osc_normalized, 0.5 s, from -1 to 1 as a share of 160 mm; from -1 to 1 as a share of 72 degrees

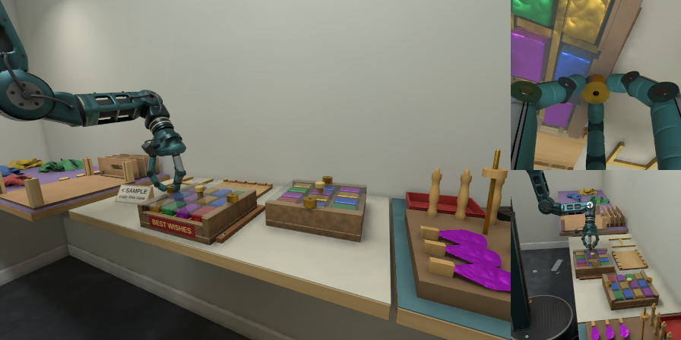R 382 -140 83, 0 0 -100, 23 97 0, 25, tips 0 -21 152, 18 11 152, -18 10 152. Base. Camera -111 -645 261, 88 42 -21, 42 -91 -4

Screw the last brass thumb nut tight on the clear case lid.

[0.000, 0.002, 0.004, 0.000, -0.001, -0.257, 0.61, 0.000, -0.051, 0.016, 0.056, 0.034, 0.022, -0.070, 0.041, 0.028, 0.000, 0.000, 0.000]
